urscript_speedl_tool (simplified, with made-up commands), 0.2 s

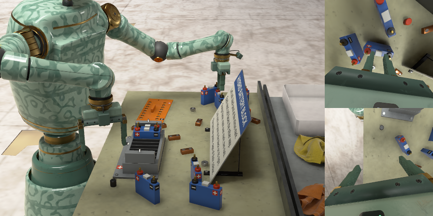R -186 667 1359, 0 100 1, 96 0 27, 110. L 244 766 2113, -1 100 -1, 15 0 -99, 26. Base. Camera 875, -1 38 93, 100 2 0

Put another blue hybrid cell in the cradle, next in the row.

right: speedl(in_tool([0.000, 0.000, 0.000, 0.00, 0.00, 0.00]), a=5)
right: rq_move(0)
left: speedl(in_tool([-0.014, -0.007, 0.062, -0.01, 0.04, 0.04]), a=5)
left: rq_move(196)
set_base([0.000, 0.000, 0.00])
